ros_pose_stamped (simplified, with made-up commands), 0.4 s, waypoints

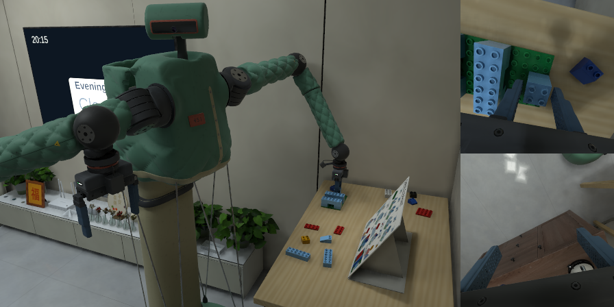R 441 -593 538, 0 0 -100, 0 100 0, 110. L 322 767 42, 0 0 -100, -23 97 0, 42. Base. Camera 1145 -990 970, -62 70 -35, 76 65 -4
right_pose: {position: {x: 0.4407, y: -0.5930, z: 0.5383}, orientation: {x: 0.000, y: -1.000, z: 0.000, w: 0.001}}
right_gripper: {position: 0.1100}
left_pose: {position: {x: 0.3218, y: 0.7670, z: 0.0421}, orientation: {x: 0.118, y: -0.993, z: 0.000, w: 0.001}}
left_gripper: {position: 0.0424}
base: {forward: 0.0000, left: 0.0000, turn_left: 0.000}

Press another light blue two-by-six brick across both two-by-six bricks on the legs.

right_pose: {position: {x: 0.4407, y: -0.5933, z: 0.5381}, orientation: {x: 0.000, y: -1.000, z: 0.000, w: 0.002}}
left_pose: {position: {x: 0.3269, y: 0.7547, z: 0.0808}, orientation: {x: 0.091, y: -0.996, z: 0.000, w: 0.002}}
